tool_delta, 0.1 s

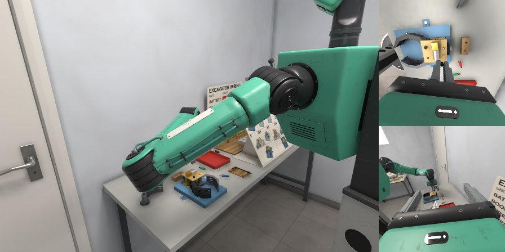R 370 111 1192, -87 7 -48, -48 -5 87, 110. L -8 420 834, 1 100 1, -48 -1 87, 9. Base. Camera 546, -1 30 95, 100 5 0

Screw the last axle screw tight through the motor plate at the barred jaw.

R500500500 L493472501501500471491 B500500500
